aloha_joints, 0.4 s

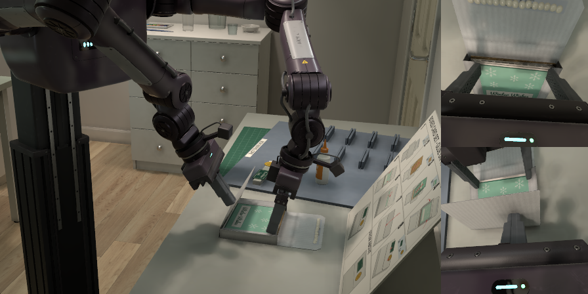R joints 100 5 -129 110 -31 -30 -20, 410 89 73, 39 38 -84, 46 -87 -18, 0. L joints 87 30 -115 79 -66 16 -13, 481 165 31, -21 -12 -97, 47 -88 1, 110. Torso joints 781. Base. Camera 1105 -743 600, -61 71 -36, 75 66 2
[1.510, 0.532, -2.004, 1.372, -1.152, 0.273, -0.231, 1.00, 1.741, 0.080, -2.248, 1.928, -0.547, -0.528, -0.341, 0.00, 0.781, 0.000, 0.000, 0.000]

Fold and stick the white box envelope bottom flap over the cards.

[1.493, 0.519, -2.013, 1.351, -1.144, 0.273, -0.237, 1.00, 1.637, 0.088, -2.251, 1.805, -0.478, -0.511, -0.458, 0.00, 0.784, 0.000, 0.000, 0.000]
